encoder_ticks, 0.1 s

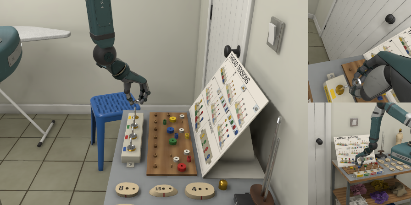R joints -15 55 122 -35 0, 509 137 104, 1 0 -100, 97 26 1, 19, tips 15 30 124, 22 65 126, 4 64 125. Torso joints 819. Camera 329 -836 615, 22 86 -46, 97 -25 0
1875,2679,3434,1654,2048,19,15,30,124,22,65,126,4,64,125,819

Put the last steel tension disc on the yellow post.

1874,2677,3441,1651,2049,4,16,37,123,21,61,125,4,62,124,819
